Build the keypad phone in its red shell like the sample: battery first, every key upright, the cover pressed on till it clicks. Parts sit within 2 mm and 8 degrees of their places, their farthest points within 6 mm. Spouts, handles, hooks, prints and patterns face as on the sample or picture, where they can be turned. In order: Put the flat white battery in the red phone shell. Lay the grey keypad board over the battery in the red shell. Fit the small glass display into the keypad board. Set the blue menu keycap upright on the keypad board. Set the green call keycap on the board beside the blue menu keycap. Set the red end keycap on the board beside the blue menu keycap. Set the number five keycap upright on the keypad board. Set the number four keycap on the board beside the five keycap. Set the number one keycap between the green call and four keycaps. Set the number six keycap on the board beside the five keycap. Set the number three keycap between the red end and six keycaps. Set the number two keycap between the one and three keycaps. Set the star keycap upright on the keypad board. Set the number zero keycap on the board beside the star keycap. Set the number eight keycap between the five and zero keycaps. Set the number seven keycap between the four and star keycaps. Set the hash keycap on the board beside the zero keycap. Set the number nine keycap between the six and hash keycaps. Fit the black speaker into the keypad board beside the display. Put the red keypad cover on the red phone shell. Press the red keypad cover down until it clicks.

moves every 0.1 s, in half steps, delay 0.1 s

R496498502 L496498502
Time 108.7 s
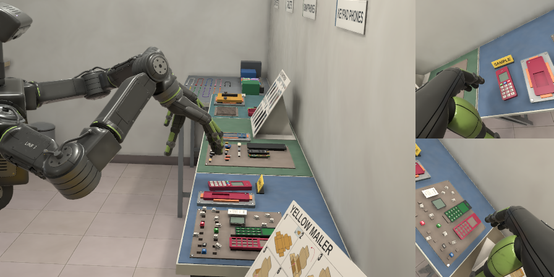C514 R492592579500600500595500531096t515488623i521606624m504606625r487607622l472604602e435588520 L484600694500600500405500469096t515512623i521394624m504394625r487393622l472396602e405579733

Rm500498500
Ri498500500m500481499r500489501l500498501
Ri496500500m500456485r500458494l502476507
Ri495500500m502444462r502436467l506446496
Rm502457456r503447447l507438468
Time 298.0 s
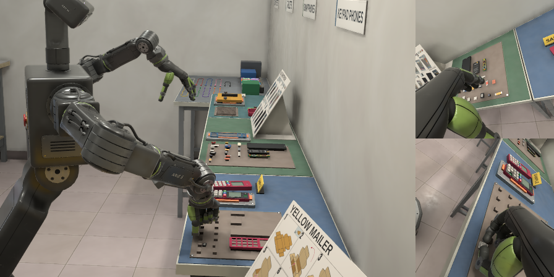C514 R496655603500600501514499599000t517535606i519556607m507544566r490541559l479540553e452577526 L474592753500600500405500469096t515512623i521394624m504394625r487393622l472396602e390575781

R500454506500494498500m500500499r499501499
R500460516500486500500
R505476546500464502500
R511488578500442500500e605488559
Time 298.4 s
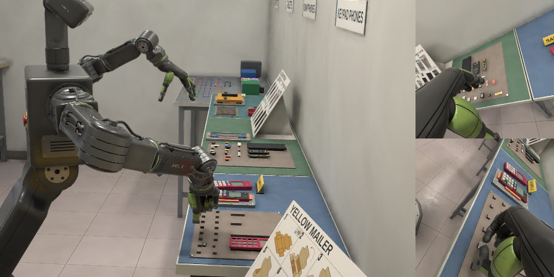C514 R496647605501600501508499600000t517535606i519556607m507544565r490542557l478541552e451577525 L474592753501600500405500469096t515512623i521394624m504394625r487393622l472396602e390575781

R513496600498424500500e627486592
R516498610498416500500e632492614
R514500614500414500500e620502632
R512496616502412500500e606506651
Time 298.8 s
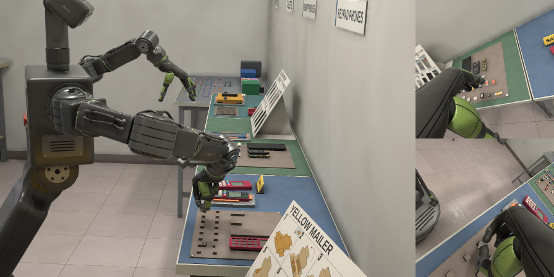C514 R500646624500600500458500591000t517535606i519556607m507544565r490542557l478541552e476574543 L475592753500600500405500469096t515512623i521394624m504394625r487393622l472396602e390575781

R512496614502412500500e588508663
R512496612500412500500
R512498612500412500500
R513498608500416498500
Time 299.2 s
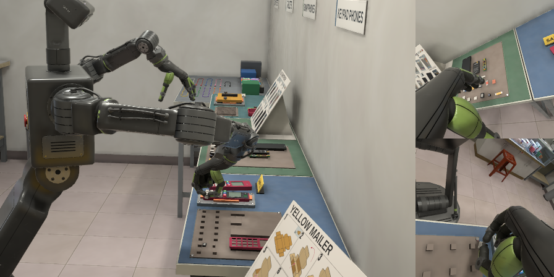C514 R503645648499600500411499546000t517535606i519556607m507544565r490542557l478541552e495576577 L474592754500600500405500469096t515512623i521394624m504394625r487393622l472396602e390575781

R509502586500434498500e502514654
R505508558502454500500e492508612
R502518526502474498500e491512560
R500526506
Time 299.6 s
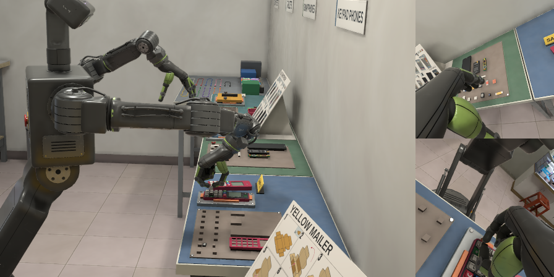C514 R505647668499600500400499497000t517535606i519556607m507544565r490542557l478541552e497580609 L474592754500600500405500469096t515512623i521394624m504394625r487393622l472396602e390575781

R500518496
hold
R498498498
R498498500500500500500
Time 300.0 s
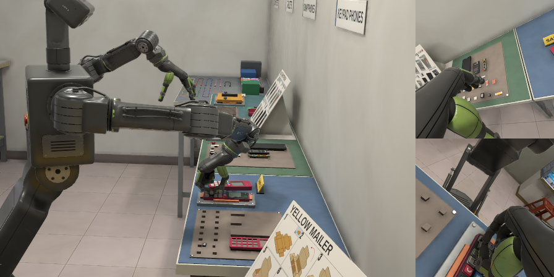C514 R505650669500600501400500493000t517535606i519556607m507544565r490542557l478541552e496582612 L474592753500600500405500469096t515512623i521394624m504394625r487393622l472396602e390575781

hold
hold
hold
hold
hold
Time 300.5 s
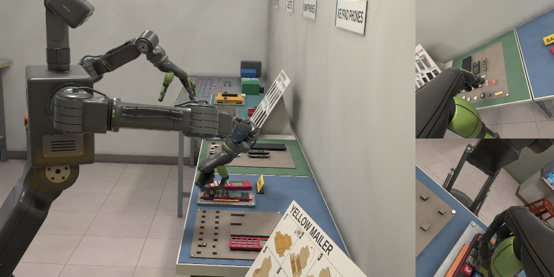C514 R505650669500600501400500493000t517535606i519556607m507544565r490542557l478541552e496582612 L474592754500600500405500469096t515512623i521394624m504394625r487393622l472396602e390575781

R498498496
R498498494
hold
hold
hold
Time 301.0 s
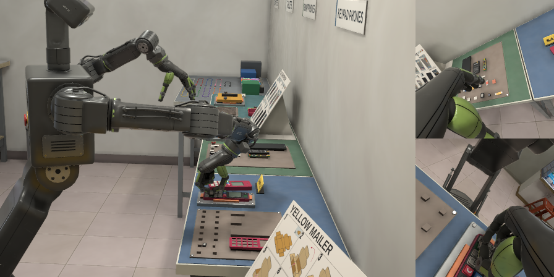C514 R505650668500600501400500493000t517535606i519556607m507544565r490542557l478541552e496582612 L474592754500600500405500469096t515512623i521394624m504394625r487393622l472396602e390575781

R498500496498512500500
R500504496498524500500
R500506496498528500500
R500504496498526500500
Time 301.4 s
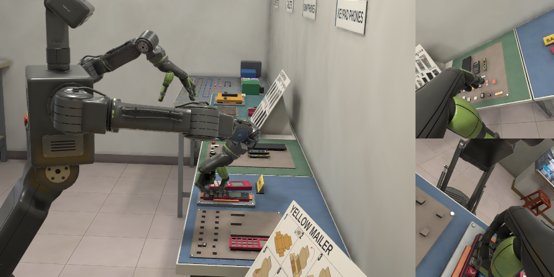C514 R506651668500600499400500504000t517535606i519556607m507544565r490542557l478541552e496582610 L474592754500600500405500469096t515512623i521394624m504394625r487393622l472396602e390575781

R498502496500516500500
Rt501503499i501498499
Rt500501500i500499500
Rt500499500i500501500
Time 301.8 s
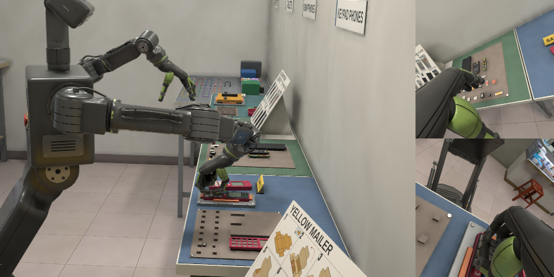C514 R506652668500600499401500514000t518535606i519556607m507544565r490542557l478541552e497583607 L474592754501600500405500469096t515512623i521394624m504394625r487393622l472396602e390575781

Rt500497500i500503500
Ri500503500
Rt500499500i499504500m500499503r500500502l500499502
Rm500500506l500499504
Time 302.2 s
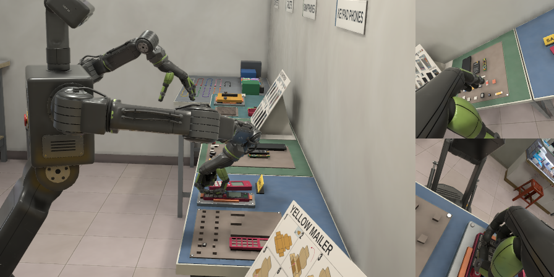C514 R506652668500600499401500514003t517533606i519558607m507544565r490542557l478541552e497583607 L474592754500600500405500469096t515512623i521394624m504394625r487393622l472396602e389575781

Rm500499507r500499506
Rm499500506r500500504l501499505
Rr500500504l501499503
Rm500500502r500500502l501499503
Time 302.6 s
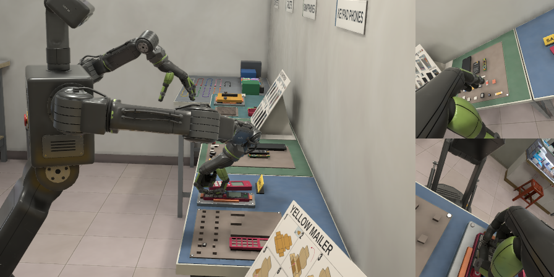C514 R506652668500600499401500514003t517533606i518561607m506543572r490541562l478540557e497583607 L474592754500600500405500469096t515512623i521394624m504394625r487393622l472396602e389575781

R498494498t500496500i499504500m500500502r500500502
R498482498
R500472494500502500500r500500501e502482496
R498478480498510500500i500501500r500499501e504482478
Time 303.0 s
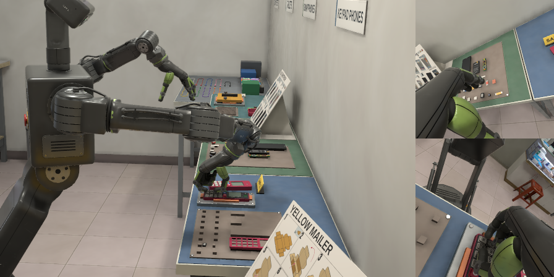C514 R505650668500600499401500514008t517530606i518564608m506543574r490541565l479539559e497583607 L474592754500600500405500469096t515512623i521394624m504394625r487393622l472396602e389575781

R497490458496522500500e503486448
R497498428496540500500r500499501e503492408
R497498402494556502500e492488372
R494500386492562504500e480490362
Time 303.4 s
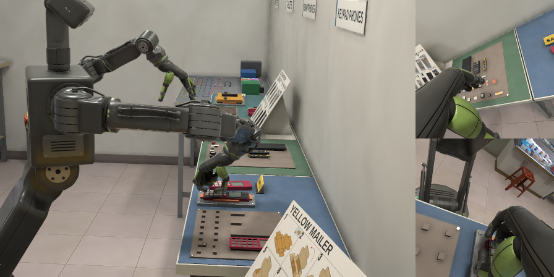C514 R505648657499600496406501535009t517530606i518565608m506543574r490540566l479539559e498579595 L474592754500600500405500469096t515512623i521394624m504394625r487393622l472396602e390575781

R494496384492564504500e468486366
R494500384494564506500e454488369
R494498386494564506500
R494498384494566506500
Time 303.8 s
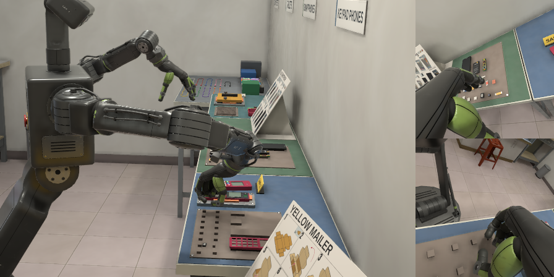C514 R504648632492599493433500575009t517530606i518565608m506543574r490540566l479539559e491576565 L474592753501600500405500469096t515512623i521394624m504394625r487393622l472396602e390575781

R494498384494564508500
R496500382496564508500
R496500384498564508500e407500411
R494500390498562508500e407500425
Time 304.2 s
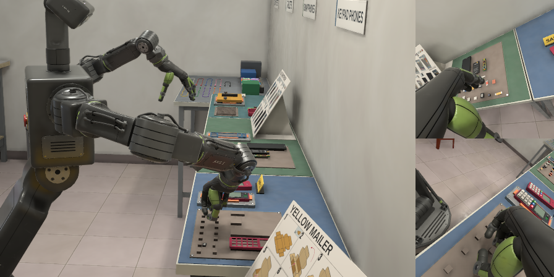C514 R503648607484599496477500597009t517530606i518565608m506543574r490540566l479539559e473576540 L474592753500600500405500469096t515512623i521394624m504394625r487393622l472396602e390575781

R495502400498556508500e415504443
R495518428498538506500e444506467
R497532460498522502500
R498532484
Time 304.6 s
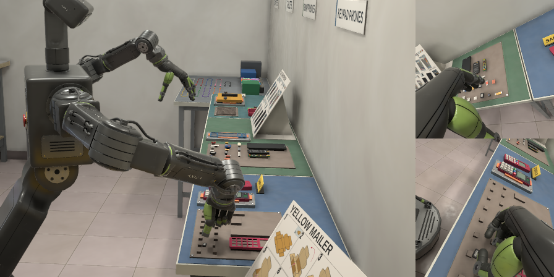C514 R502651589478598502512500599009t517530606i518565608m506543574r490540566l479539559e455577527 L474592753501600500405500469096t515512623i521394624m504394625r487393622l472396602e390575781

R498524496500502500500
R498512502
hold
hold
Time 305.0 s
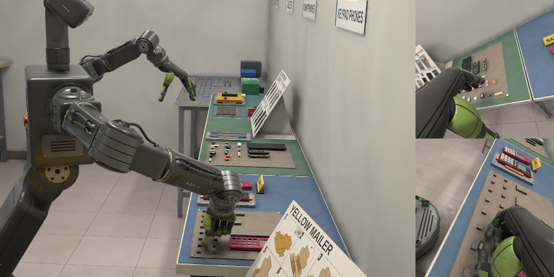C514 R502655588478597503514501599009t517530606i518565608m506543574r490540566l479539559e455577527 L475592753500600500405500469096t515512623i521394624m504394625r487393622l472396602e390575781

hold
hold
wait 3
R498498502
R498498504
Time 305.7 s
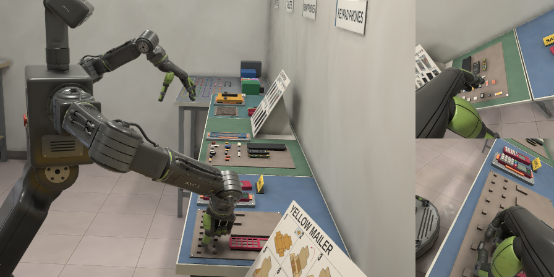C514 R502655588478597503514501599009t517530606i518565608m506543574r490540566l479539559e455577527 L474592753500600500405500469096t515512623i521394624m504394625r487393622l472396602e390575781

hold
hold
hold
R498502498
R498506498500502500500
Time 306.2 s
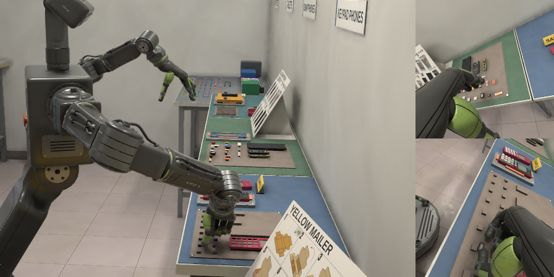C514 R502655589478597502514501599009t517530606i518565608m506543574r490540566l479539559e456577527 L474592753500600500405500469096t515512623i521394624m504394625r487393622l472396602e390575781

R498508498
R498506500500502500500
R498504500
hold
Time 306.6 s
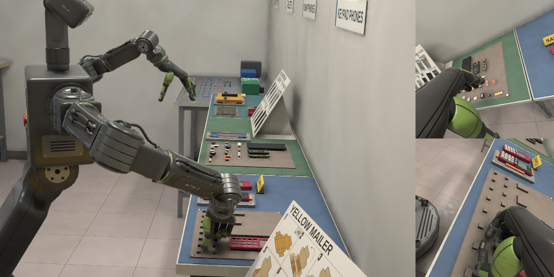C514 R502657588478597503515501599009t517530606i518565608m506543574r490540566l479539559e456578528 L474592753500600500405500469096t515512623i521394624m504394625r487393622l472396602e390575781

hold
Rt500505500i500495500
hold
hold
Ri501495500
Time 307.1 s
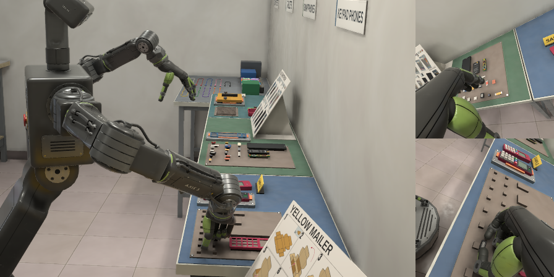C514 R502658588478597503516501599004t517533606i518562608m506543574r490540566l479539559e456578528 L474592753500600500405500469096t515512623i521394624m504394625r487393622l472396602e390575781

Rt500497500i500499500
Rt500500499i500497498m500501498r500500498l500500499
Rt500502498i500497498m500500497r500500497l500500497
Rt501504498i501496498m500500497l501500497
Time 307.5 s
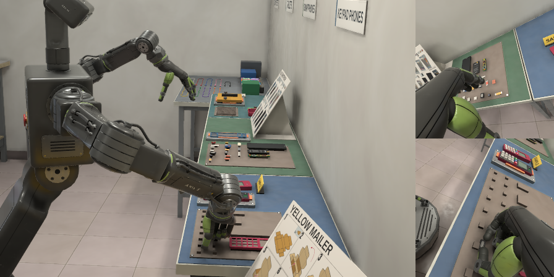C514 R502657588478597503515501599004t517532606i518559608m506543574r490540566l479539559e456578528 L474592753500600500405500469096t515512623i521394624m504394625r487393622l472396602e390575781

Rm500500497r500500497
Rm500500497r500500497l501501498
Rt500503499m500500497l500500498
R498496500m500500497r500500497l500500498
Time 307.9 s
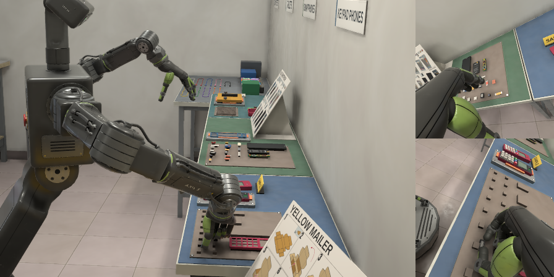C514 R502657588478597503516501599003t518533606i519559608m506543570r490540562l479539556e456578528 L474592753500600500405500469096t515512623i521394624m504394625r487393622l472396602e390575781

R498492500m500500497r500501497l500500498
R498482500
R498466500m500501498l500501498
R500452502
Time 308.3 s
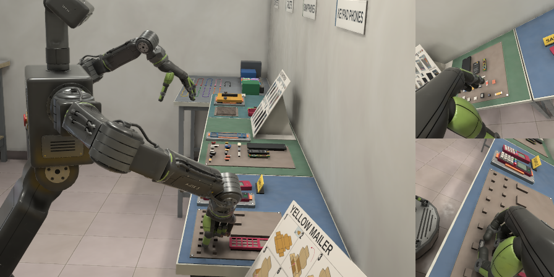C514 R502656588478597503515501599003t517533606i519559608m506543566r490540559l479540554e455577527 L474592753500600500405500469096t515512623i521394624m504394625r487393622l472396602e390575781

R504454514m500501498r500501499l500501499
R508466532
R523482564500498500500
R533494594500496500500e577492545
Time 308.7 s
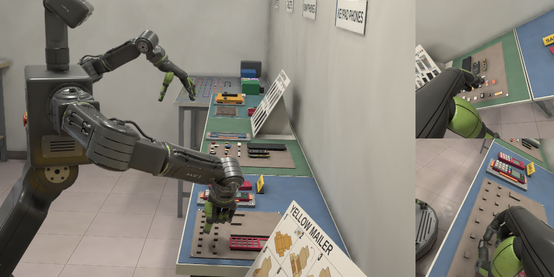C514 R503647591478597503516501599004t517533606i519559608m506545564r490541558l478541552e455576527 L474592753501600500405500469096t515512623i521394624m504394625r487393622l472396602e390575781

R540498609500494500500e589492559
R542498613e587494573
R540498615500496498500e583496579
R540496615500494498500e577498585
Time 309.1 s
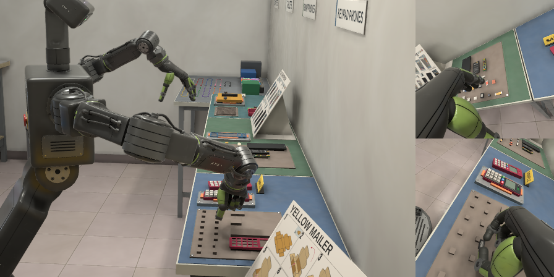C514 R512647613477597502512501599004t517533606i519559608m506545564r490542558l478541552e472575539 L475592753500600500405500469096t515512623i521394624m504394625r487393622l472396602e390575781

R540498613e571502593
R540498615502496500500e563504599
R540498613502496498500e557506603
R540498613500496498500
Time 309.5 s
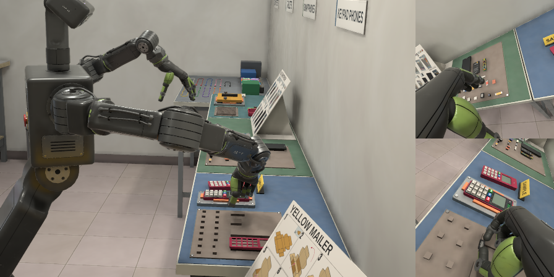C514 R521647638477597501508501600004t517533606i519559608m506545564r490542558l478541552e488575560 L474592753500600500405500469096t515512623i521394624m504394625r487393622l472396602e390575781

R540498611500496498500
R538498609502496498500
R529502588502496500500
R521508564
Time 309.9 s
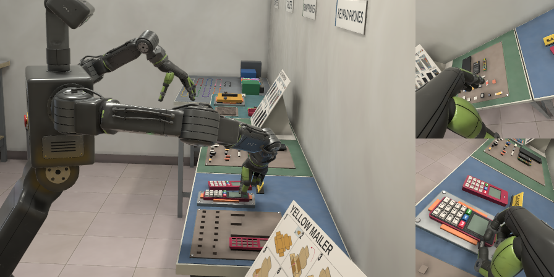C514 R530647663477597500505501600004t517533606i519559608m506545564r490542558l478541552e496579584 L474592754500600500405500469096t515512623i521394624m504394625r487393622l472396602e390575781

R512520530500498498500e503518552
R504526508e500516528
R500518496e498510508
R498506496
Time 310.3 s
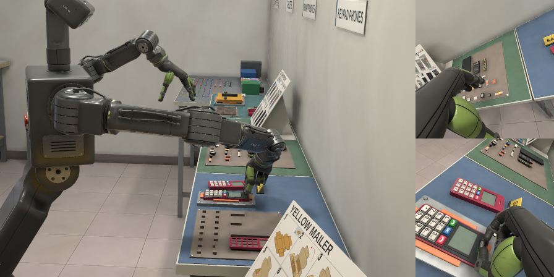C514 R533651672477597500503501600004t517533606i519559608m506545564r490542558l478541552e497583596 L474592754501600500405500469096t515512623i521394624m504394625r487393622l472396602e390575781

hold
hold
hold
hold
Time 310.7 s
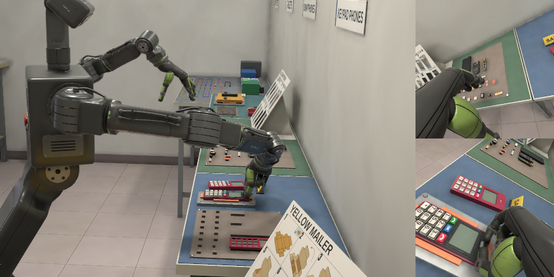C514 R533652672477597500503501600004t517533606i519559608m506545564r490542558l478541552e497583596 L474592754501600500405500469096t515512623i521394624m504394625r487393622l472396602e389575781

hold
R498498494
hold
hold
hold
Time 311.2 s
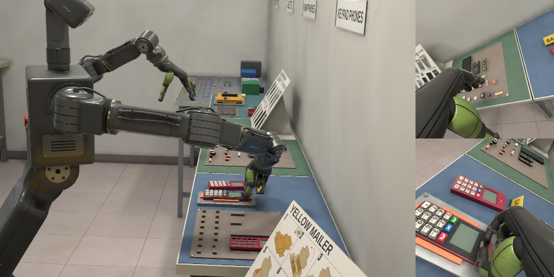C514 R533652672477597500503501600004t517533606i519559608m506545564r490542558l478541552e497583595 L474592754500600500405500469096t515512623i521394624m504394625r487393622l472396602e389575781

R502500496502514498500
R504504496504526498500
R502502494504520498500
Ri500497499r500501500
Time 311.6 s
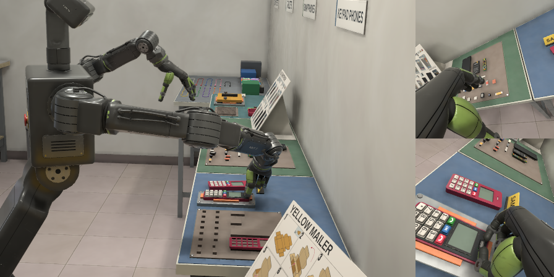C514 R534653672478598503513500599004t517533606i519559608m506545564r490542558l478541552e497583592 L474592754500600500405500469096t515512623i521394624m504394625r487393622l472396602e389575781

Rt500501500i500499500r500501500
R498498500500500500500t500499500i500501500r500499500
Rt500496500i500504500r500499500
hold
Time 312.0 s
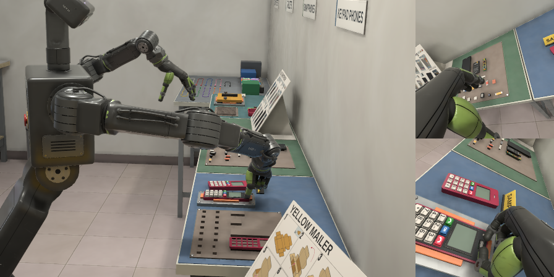C514 R534653671479598505516499599004t517533607i518559608m506545564r490542558l478541552e497582591 L474592754500600500405500469096t515512623i521394624m504394625r487393622l472396602e389575781

Rt500498500m500499504r500500502l500499502
Ri499502500m500500506r500500504l500499504
Rm500500506r500499503l500499503
Rm500500506r500500502
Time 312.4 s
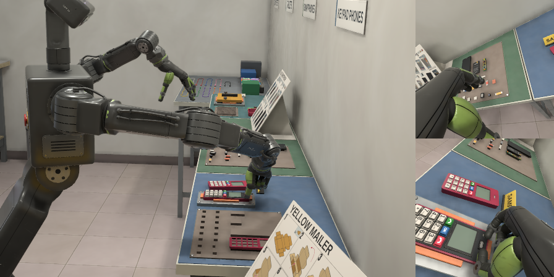C514 R534653671479598505516499599009t517530606i518563608m506544567r490541559l478540554e497582591 L474592754500600500405500469096t515512623i521394624m504394625r487393622l472396602e389575781

Rm500500502r500500502l501500502
Rm500500502r500500502
Rm500500502
R498494498r500500502l500500502
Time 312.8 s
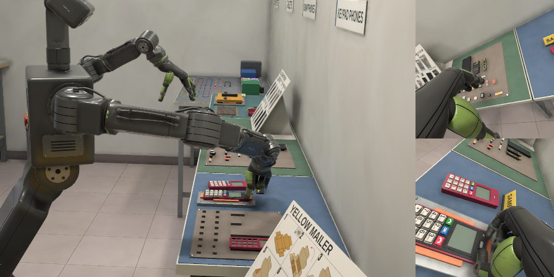C514 R534653671479598505516499599009t517530606i518564608m506544572r490541563l479540557e497582591 L474592754500600500405500469096t515512623i521394624m504394625r487393622l472396602e389575781

R498488498
R498474498r500500502
R498462498r500500502l500500501
R500456496
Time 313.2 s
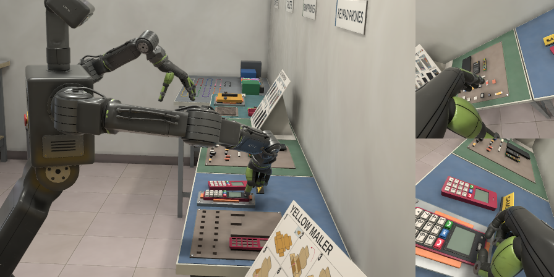C514 R534649672479598505516499599009t517530606i518564608m506544574r490541565l478540559e497581590 L474592754500600500405500469096t515512623i521394624m504394625r487393622l472396602e389575781

R500458496e502474500
R498470498
R498482498
hold
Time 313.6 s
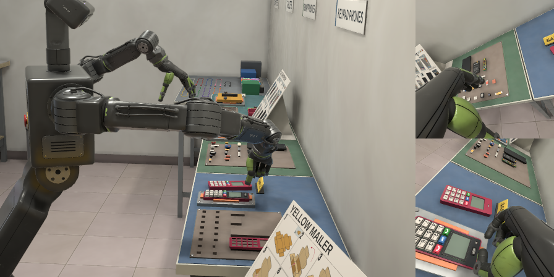C514 R534642671479598505516499599009t517530606i518564608m506544574r490541566l478540559e497576589 L474592754500600500405500469096t515512623i521394624m504394625r487393622l472396602e389575781

hold
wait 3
Rt500499501i500501502m500500501
Rt501493509i499509511m499501512
Rt501478517i501524517m498512533
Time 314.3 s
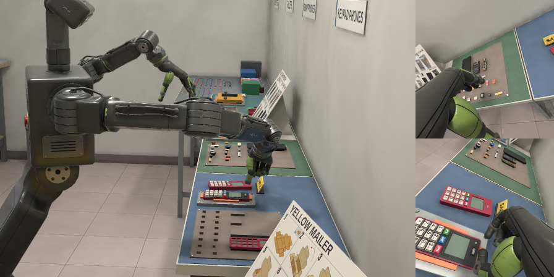C514 R534642671479598505516499599010t517529607i517565609m506544574r490541566l478540559e497576589 L474592754500600500405500469096t515512623i521394624m504394625r487393622l472396602e390575781

Rt501466516i504535514m498541547
Rt499466508i504531505m500554539
Rt497479501i506517499m502546520
Rt497490498i504506498m502529503
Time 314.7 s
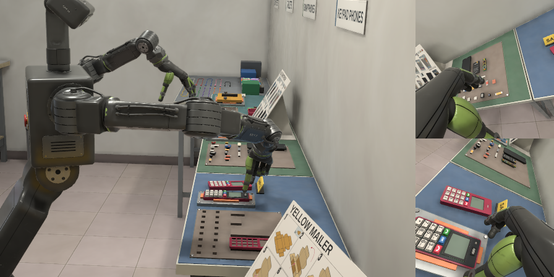C514 R534642671479598505516499599086t518494625i520603625m505586625r490541566l478540559e497576589 L474592754500600500405500469096t515512623i521394624m504394625r487393622l472396602e390575781

Rm501513499
Rm500507499
hold
hold
hold
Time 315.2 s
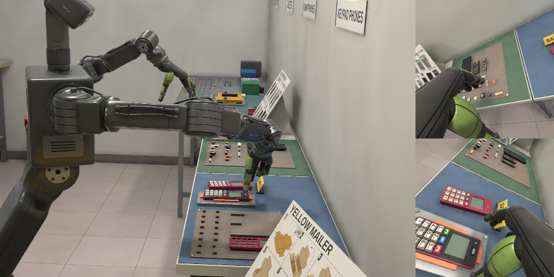C514 R534642671479598505516499599096t515488623i524606624m506606625r490541566l478540559e497576589 L474592754500600500405500469096t515512623i521394624m504394625r487393622l472396602e390575781

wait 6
R498498488500500498500t500504501i500497501m500498500
R498498470t500517502i500483502m500488500
R499498436498498496500t500516501
R499498406498496494500t500513500i500487500m500488500
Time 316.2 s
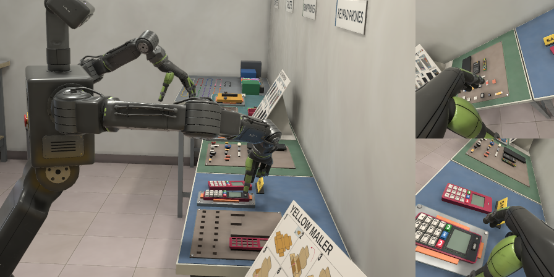C514 R534642667480598504516499599086t515497625i524596626m506600625r490541566l478540559e497575586 L474592754500600500405500469096t515512623i521394624m504394625r487393622l472396602e390575781

R498498388500496492500t499502500i500498500m500495500e479490418
R498500380500496492500t499502500i500498500m500495500
R500500378498494492500t500502500i499500500m501500500
R498500380498494492500t500507500i500497500m500498500r500500499l501500499
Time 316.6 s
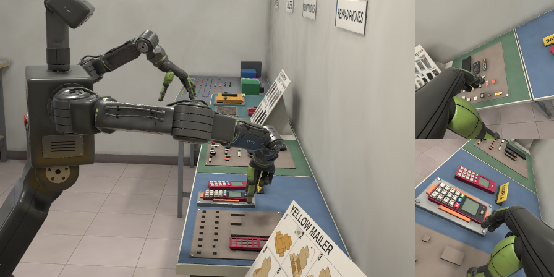C514 R534642643486599503513499599070t515505625i524589626m506591625r490541566l478540559e492573568 L474592753501600500405500469096t515512623i521394624m504394625r487393622l472396602e389575781

R498498382498494492500t500501500i500499500m500497500r500499500l501499500e459504427
R498498382500494492500t500503500i500499500e459498437
R500498382500494492500t500497500
R498500380498496492500i500501500
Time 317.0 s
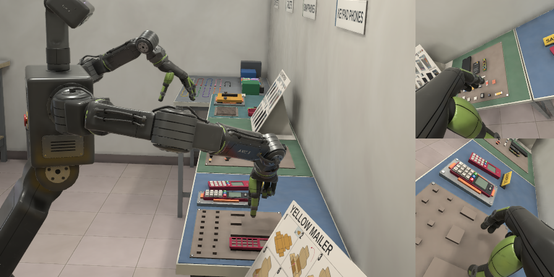C514 R535642618493600502508499600064t515508625i524587626m506588625r490540566l479539559e483574552 L474592753501600500405500469096t515512623i521394624m504394625r487393622l472396602e389575781

R498500382498496492500
R498500388500496492500
R499506410500496494500
R497514438e484500484
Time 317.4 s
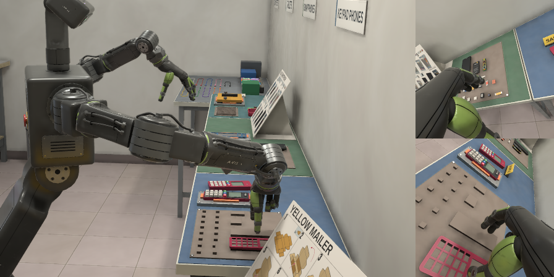C514 R535643593499600501505499600067t515506625i524588626m506588625r490540566l479539559e473576540 L474592753500600500405500469096t515512623i521394624m504394625r487393622l472396602e390575781

R498522470498498498500
R500526492
R498518500
hold
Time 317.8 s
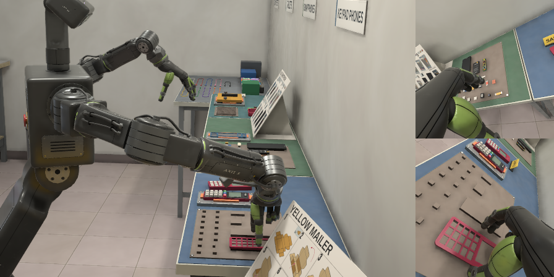C514 R535648587500600501504499600067t515506625i524588626m506588625r490540566l479539559e471577538 L475592753500600500405500469096t515512623i521394624m504394625r487393622l472396602e390575781

hold
hold
hold
hold
hold
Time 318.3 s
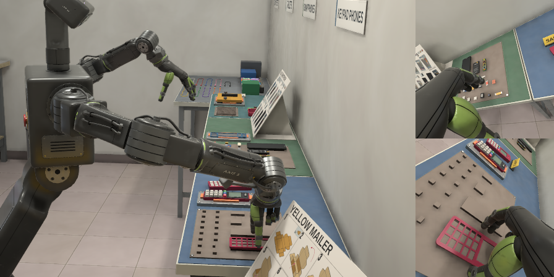C514 R535648587500600500504500600067t515506625i524588626m506588625r490540566l479539559e471577538 L474592753500600500405500469096t515512623i521394624m504394625r487393622l472396602e390575781

R498498502
R498498504
R498498504
hold
hold
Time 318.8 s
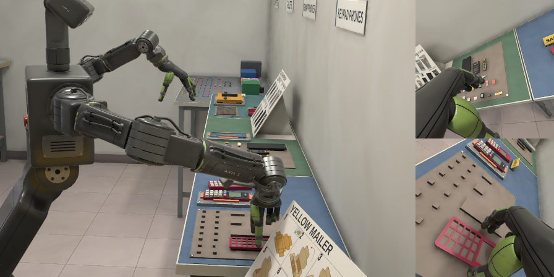C514 R535648587500600500504500600067t515506625i524588626m506588625r490540566l479539559e471577539 L474592753500600500405500469096t515512623i521394624m504394625r487393622l472396602e390575781

hold
R498500500
R498504500
R498512500
R498516500
R498514500
